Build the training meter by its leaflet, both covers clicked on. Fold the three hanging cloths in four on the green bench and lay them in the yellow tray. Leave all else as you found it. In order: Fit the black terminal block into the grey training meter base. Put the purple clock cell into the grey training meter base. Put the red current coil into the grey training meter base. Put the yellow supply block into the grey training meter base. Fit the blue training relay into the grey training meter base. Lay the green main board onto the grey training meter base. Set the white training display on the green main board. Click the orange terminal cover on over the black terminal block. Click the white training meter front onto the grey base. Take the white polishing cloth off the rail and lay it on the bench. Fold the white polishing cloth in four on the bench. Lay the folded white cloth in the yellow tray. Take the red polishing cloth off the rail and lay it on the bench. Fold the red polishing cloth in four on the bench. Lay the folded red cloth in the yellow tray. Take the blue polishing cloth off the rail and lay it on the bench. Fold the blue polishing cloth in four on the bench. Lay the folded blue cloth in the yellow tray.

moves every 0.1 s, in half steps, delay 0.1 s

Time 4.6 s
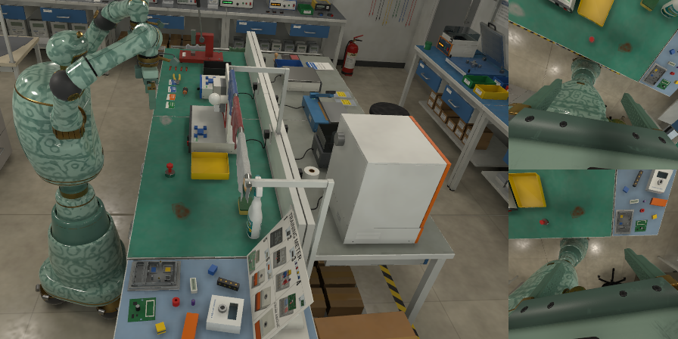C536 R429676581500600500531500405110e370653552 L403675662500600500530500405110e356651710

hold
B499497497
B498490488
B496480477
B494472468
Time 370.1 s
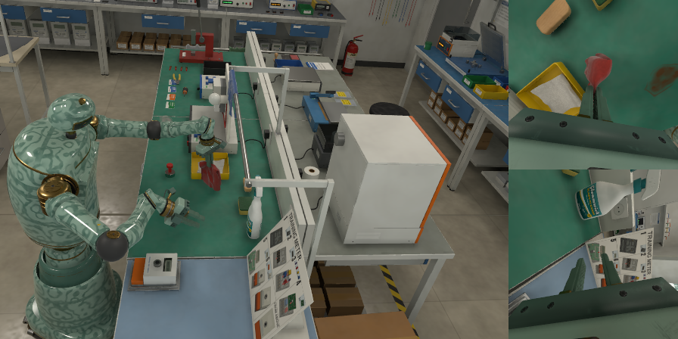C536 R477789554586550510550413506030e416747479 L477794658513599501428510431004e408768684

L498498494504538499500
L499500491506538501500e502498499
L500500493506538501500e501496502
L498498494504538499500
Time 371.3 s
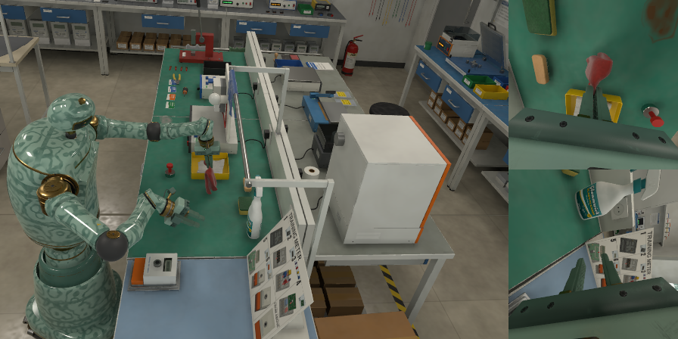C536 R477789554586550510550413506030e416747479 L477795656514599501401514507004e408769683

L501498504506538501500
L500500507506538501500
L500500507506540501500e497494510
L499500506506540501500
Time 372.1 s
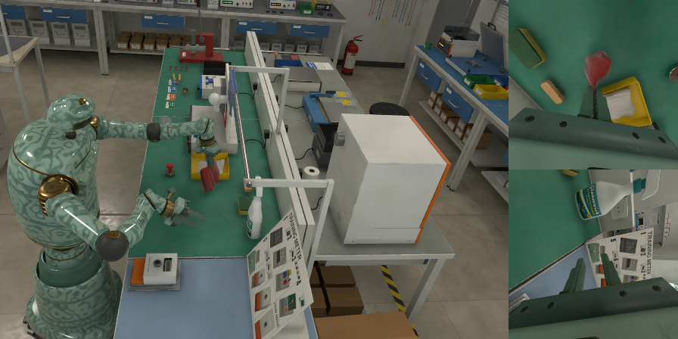C536 R477789554586550510550413506030e416747479 L477795659514599501423510563004e408770683

L499500516506540501500
L500502517506538501500e497496510
L499502520506538501500e496492512
L499500520506540501500
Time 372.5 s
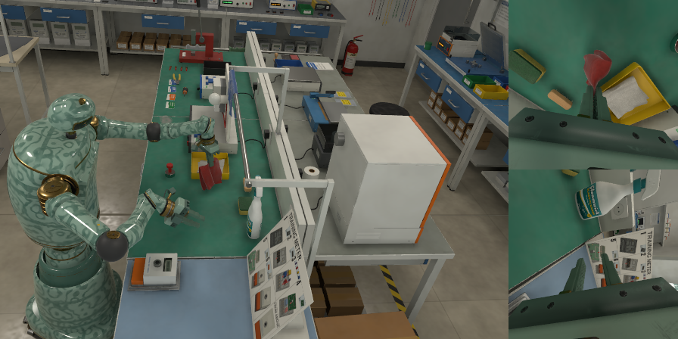C536 R477789554586550510550413506030e416747479 L478796661514599501441507580004e407770684

L499500520506540501500
L501502519507538503500
L501502519506536501500
L500500514504530502500
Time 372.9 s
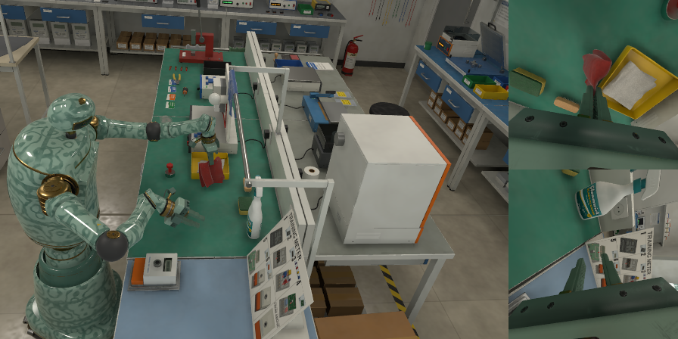C536 R477789554586550510550413506030e416747479 L478796666513599501469503595004e407770685

L500500510503522500500
hold
L498500501
L498498501500500500500
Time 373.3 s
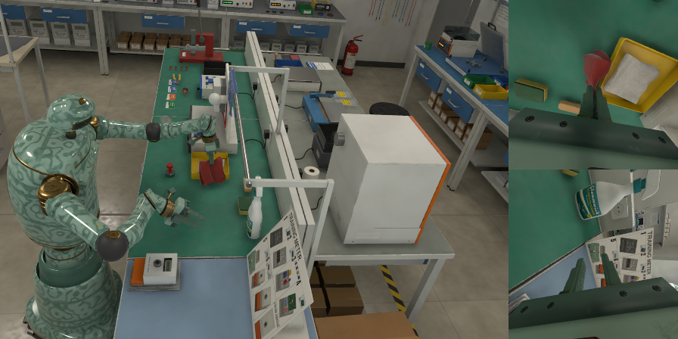C536 R477789554586550510550413506030e416747479 L478796667513599501479501598004e406770685

hold
hold
hold
hold
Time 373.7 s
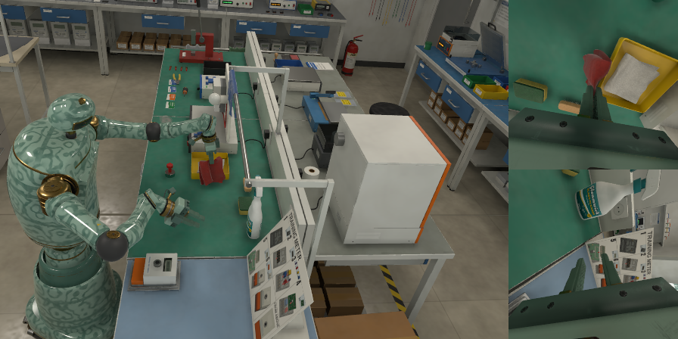C536 R477789554586550510550413506030e416747479 L478796667513599501479501598004e406770685

hold
hold
hold
hold
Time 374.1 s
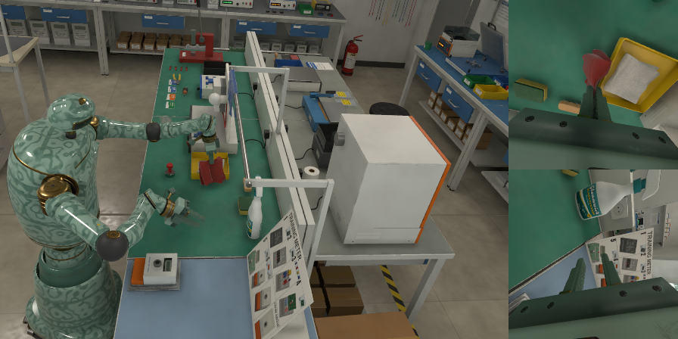C536 R477789554586550510550413506030e416747479 L478796667513599501479501598004e406770685

hold
L499500506501502502500
L496502512501506502500
L497504520500508503500
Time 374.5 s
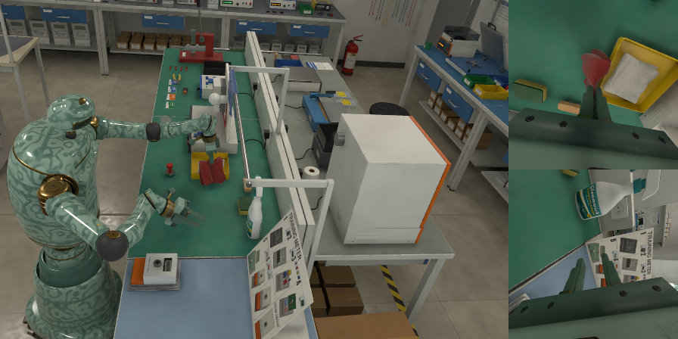C536 R477789554586550510550413506030e416747479 L478796668512599502480501598004e407770685

L496508525500508503500
L496508525502508503500
L494508526502510503500
L496508525500508503500
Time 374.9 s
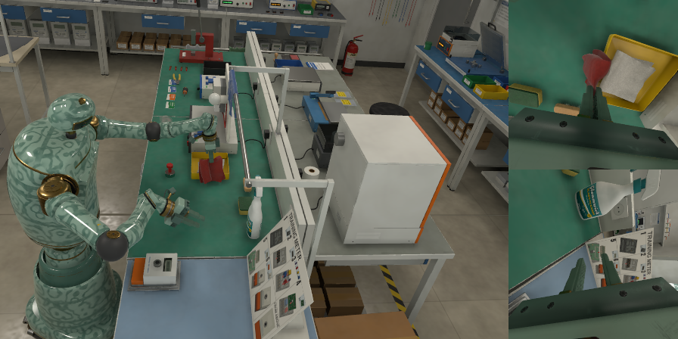C536 R477789554586550510550413506030e416747479 L477798673510600502486500599004e406771686

L496508525498506501500
L496510525498502501500
L496510525498500504500
L496512525
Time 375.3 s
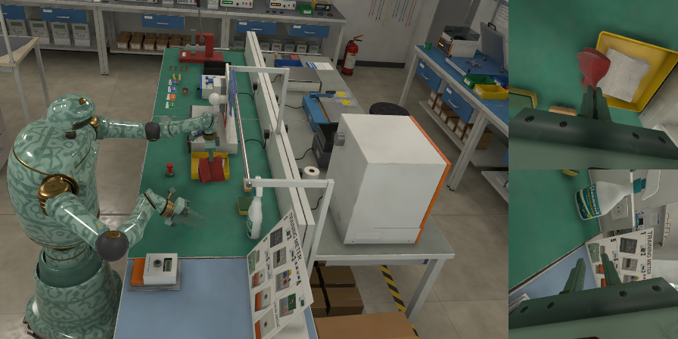C536 R477789554586550510550413506030e416747479 L477801679508600500489501599004e405771687

L496512522498500501500
L495512523498500501500
L496510525497500502500
L496510525
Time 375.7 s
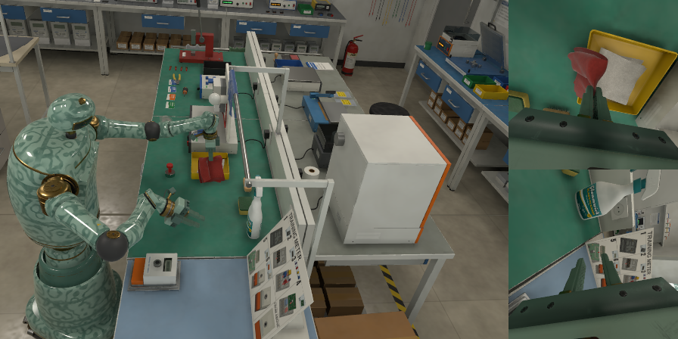C536 R477789554586550510550413506030e416747479 L476804684506600498489503599004e403772689

L497510524496500501500
L495510523
L496510525497502500500
L496510525497500500500
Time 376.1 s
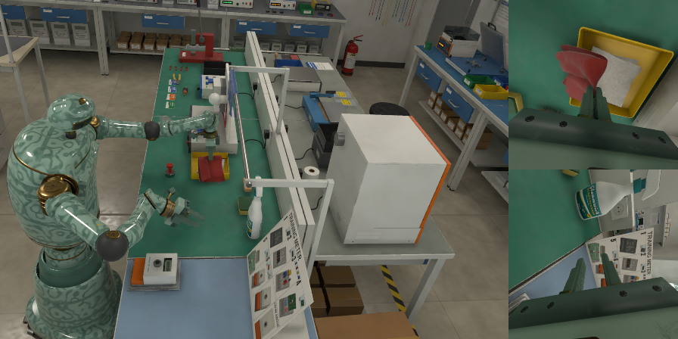C536 R477789554586550510550413506030e416747479 L475806689505600496489505599004e403772690

L495512523496500501500
L495510523
L496510522498500501500
L497508520498500501500
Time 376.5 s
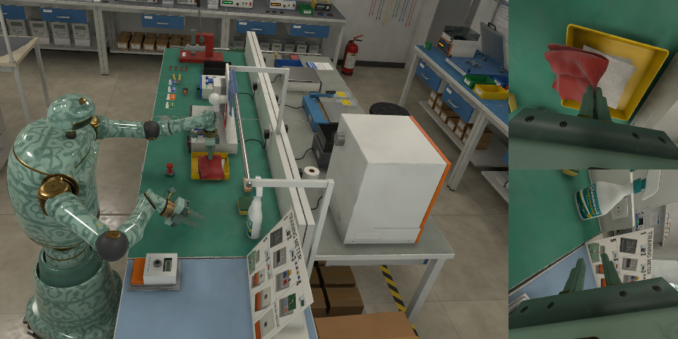C536 R477789554586550510550413506030e416747479 L474808694505600493490507599004e402772691

L498504514
hold
hold
hold
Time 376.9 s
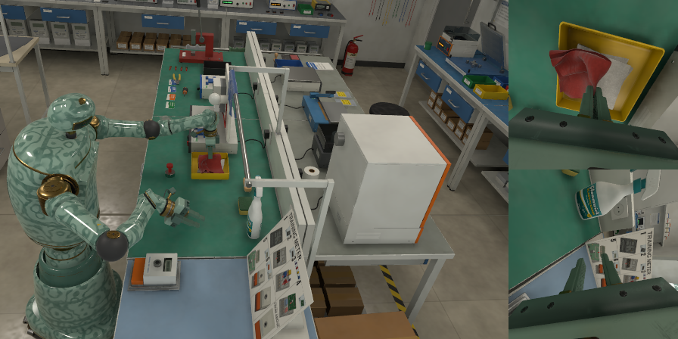C536 R477789554586550510550413506030e416747479 L474809696505600492490508599004e402772692

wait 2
L498502504498500501500
L497504510
L499506516497500500500
L498508518497500500500
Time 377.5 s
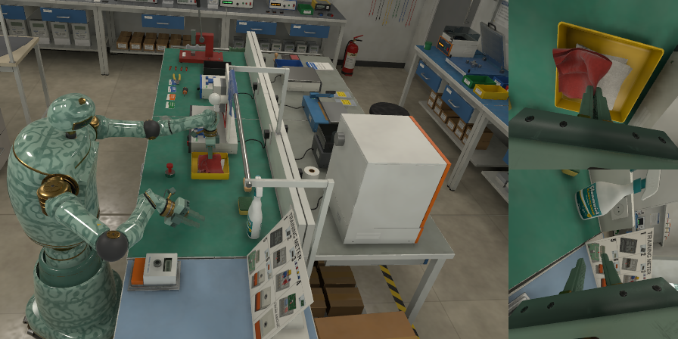C536 R477789554586550510550413506030e416747479 L474810697504600492489509599004e402772692

L497510520496500501500
L497510520
L497510520497500500500
L497510520498500501500
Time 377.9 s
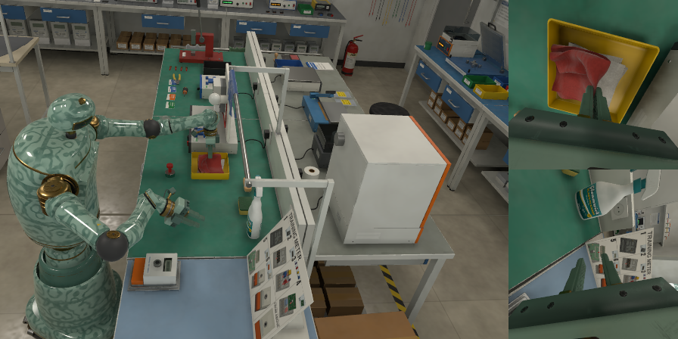C536 R477789554586550510550413506030e416747479 L474812701504599489489511599004e402771692

L497512520498500501500
L497514517
L497514517497500500500
L497514517
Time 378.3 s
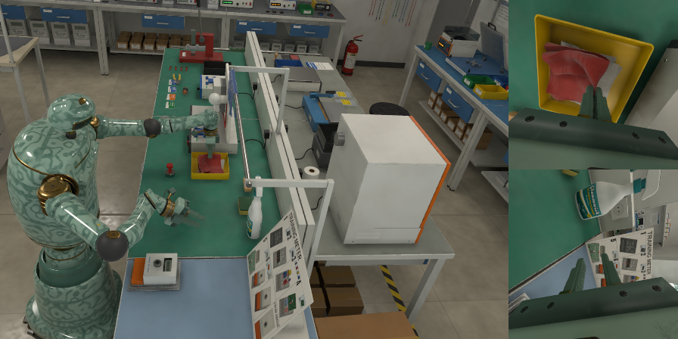C536 R477789554586550510550413506030e416747479 L473815705503599488489512599004e402770692

L498516514
L499518513
L498518511
L498518511
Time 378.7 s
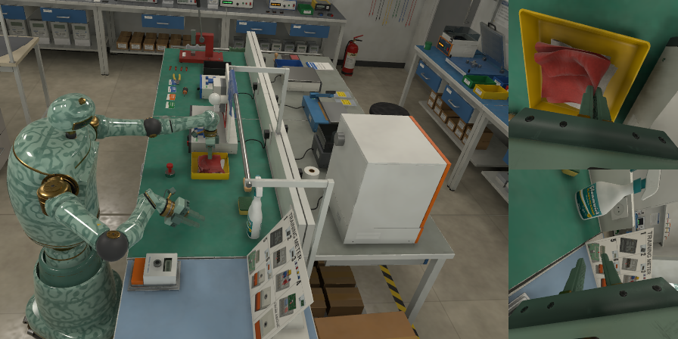C536 R477789554586550510550413506030e416747479 L473819708503599487489514599004e403769692

L499516508
L499510506
hold
hold
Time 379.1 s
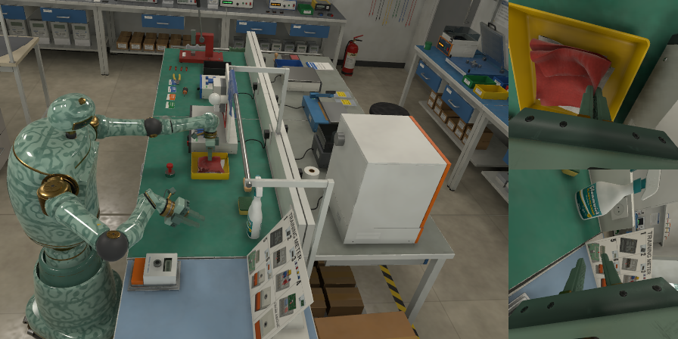C536 R477789554586550510550413506030e416747479 L473822710503599487489513599004e403768691

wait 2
L500500500499500498500
L500502500
L498504501
L498504501500500500504
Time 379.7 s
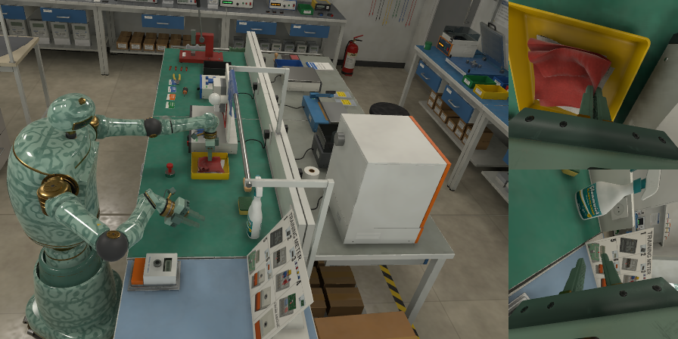C536 R477789554586550510550413506030e416747479 L473823710504599486490514598004e403769691

hold
L498498504500500500507
L499498506
L499498506500500500505
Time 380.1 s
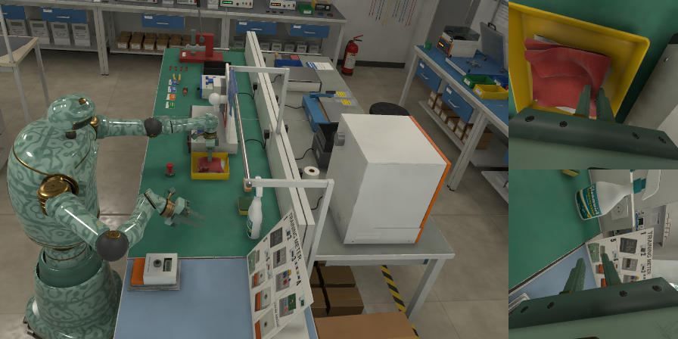C536 R477789554586550510550413506030e416747479 L473823711504599486489514598012e403768691

L498498504
L497496507
L499496508
L499494508
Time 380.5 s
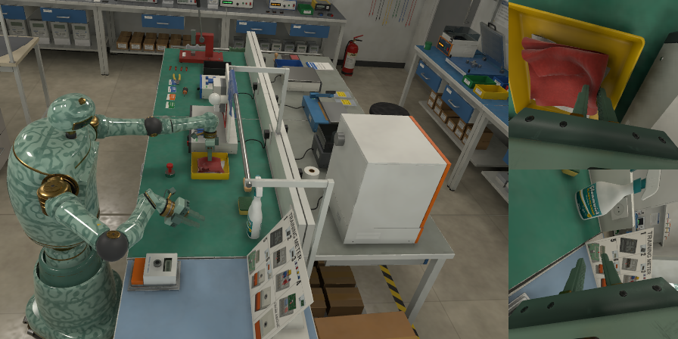C536 R477789554586550510550413506030e416747479 L472823712503599486489514598017e404767691

L499492508
L497492510500500500503
L499494508
L497492507500500500505
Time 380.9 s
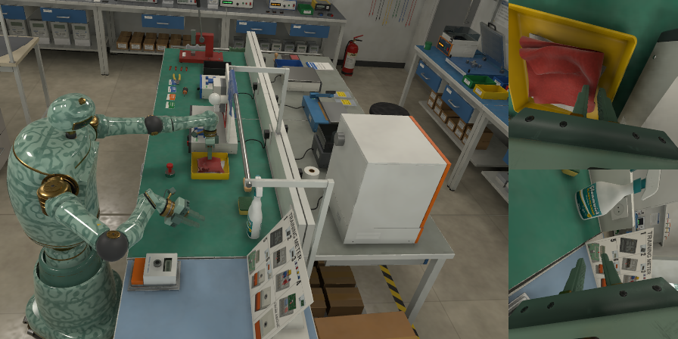C536 R477789554586550510550413506030e416747479 L472822714503599486490514598020e404765691

L498480504503500500500
L497470502506500501500
L497464495507498500500
L494464492507496500503
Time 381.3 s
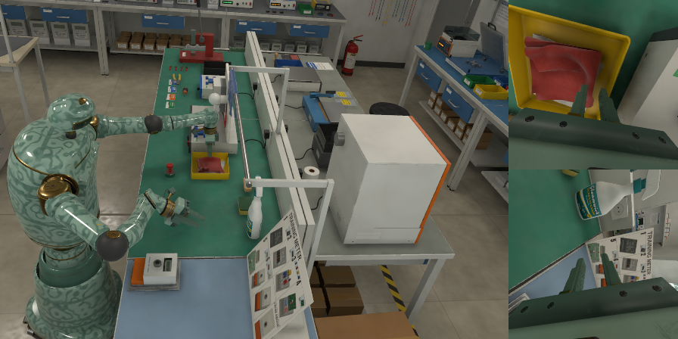C536 R477789554586550510550413506030e416747479 L472818714503599489489512599022e404764692

L492466486506494501500
L494468482504492499500
L495470479504492499500
L493470480506492498503
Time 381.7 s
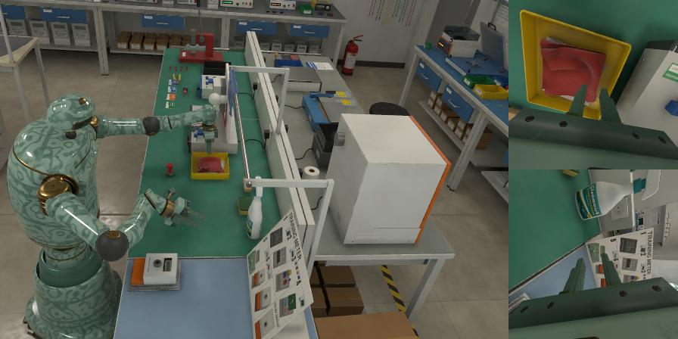C536 R477789554586550510550413506030e416747479 L471810711504600494484507598025e400769695

L492470479507492500500
L495470479506492501500
L495470479504492499500
L494472482504492499500
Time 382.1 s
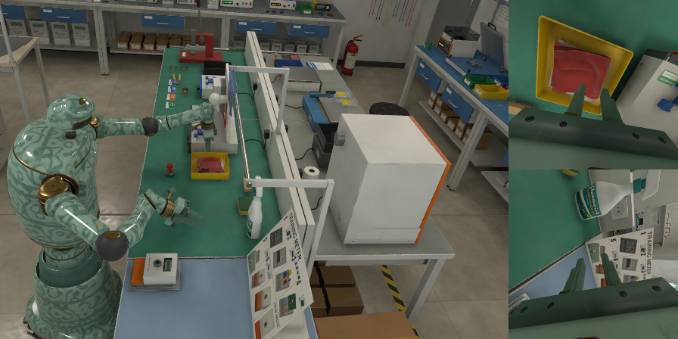C536 R477789554586550510550413506030e416747479 L470804707505600498479503598028e399770696

L495482489
L498492494500498500503
hold
L500500500500500500500
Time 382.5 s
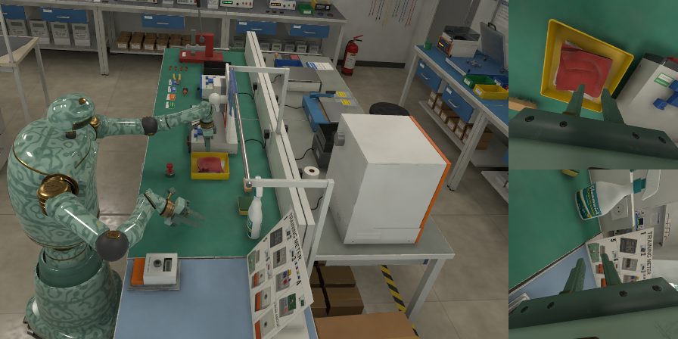C536 R477789554586550510550413506030e416747479 L470802705505600500475501597031e398770697

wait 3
L499498498
L499498496 B500501500
L498498494 B500503500
L500500493 B500504500
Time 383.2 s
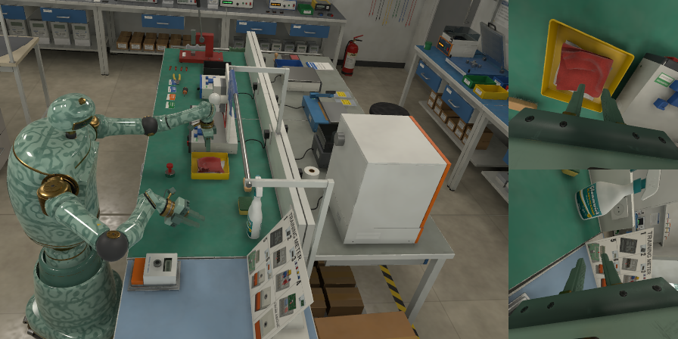C536 R477789554586550510550413506030e416747479 L470801705505600500476501597031e398770697

L500500493 B500505500
L501500487 B500506500
L500498486 B500507500
L500498486 B500508500
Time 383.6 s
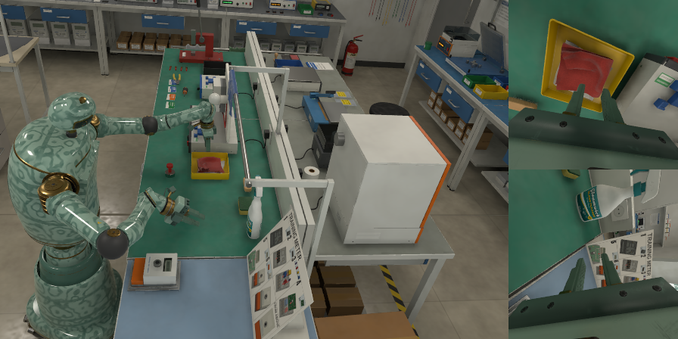C536 R477789557586550510550413506030e415747482 L470801705505600500476501597031e398771699

L500500483 B500509500
L501500480 B500509500
L502500479 B500510500
L501498477 B500511500
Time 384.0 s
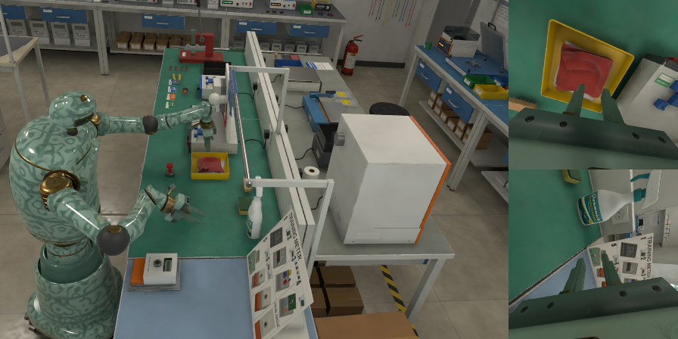C536 R477789560586550510550413506030e415747484 L470802705505600500476501597031e398771701

L501498474 B500512500
L501500474 B500513500
L502500472 B501514500
L502500472 B501515500
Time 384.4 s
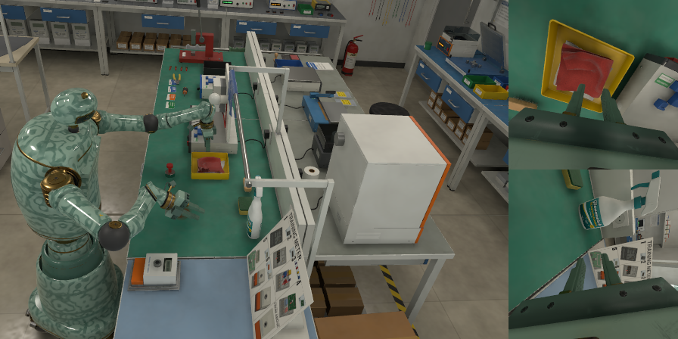C536 R476789566586550510550413506030e414747491 L470802705505600501476501597031e398772706

L504498470 B500515500
L502498469 B500516500
L501498467 B500516500
L501500467 B500516500
